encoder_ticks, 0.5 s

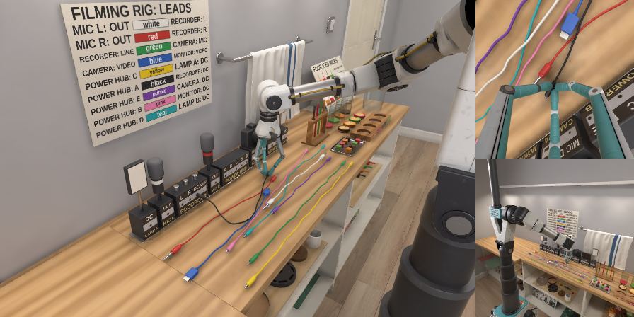R joints 44 47 -65 89 60 -79 24, 559 -326 20, 0 0 -100, 97 25 0, 4, tips 0 -12 200, 6 4 199, -6 3 200. Torso joints 465. Base. Camera 48 555 600, 52 -72 -46, -81 -59 0
2550,2580,1304,3061,2729,1151,2318,4,0,-12,200,6,4,199,-6,3,200,465,0,0,2048

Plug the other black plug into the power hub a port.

2579,2600,1306,3112,2751,1112,2344,4,0,-12,200,6,3,200,-6,3,199,465,0,0,2048
